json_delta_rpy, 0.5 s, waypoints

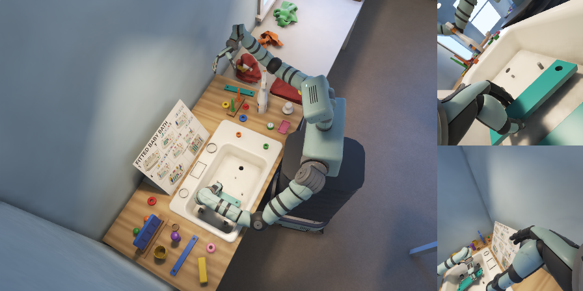R 551 -216 461, -30 83 -47, 94 35 0, 81, tips 12 -9 103, 18 88 104, 3 89 106. L 496 280 42, 0 0 -100, 26 96 0, 31, tips 13 -15 105, 17 -59 106, 4 -59 105. Base. Camera 250 768 1597, 18 -44 -88, -97 -24 -8

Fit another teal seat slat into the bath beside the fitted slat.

{"right": {"position": {"x": -0.2, "y": 0.0, "z": 0.1}, "rotation": {"roll": 0.0, "pitch": -0.1, "yaw": 0.0}, "thumb": {"thumb_x": 0.2, "thumb_y": -0.1, "thumb_z": 0.0}, "index": {"index_x": 0.1, "index_y": 0.5, "index_z": 0.2}, "middle": {"middle_x": 0.3, "middle_y": 0.0, "middle_z": 0.1}}, "left": {"position": {"x": 1.5, "y": -1.3, "z": -5.7}, "rotation": {"roll": 0.4, "pitch": 5.4, "yaw": -1.3}, "grip": 0.20, "thumb": {"thumb_x": 0.2, "thumb_y": -18.0, "thumb_z": -4.0}, "index": {"index_x": -0.6, "index_y": 10.4, "index_z": -2.2}, "middle": {"middle_x": 0.1, "middle_y": 6.3, "middle_z": -1.9}}, "base": {"forward": 0.1, "left": 0.0, "turn_left": 0.0}}
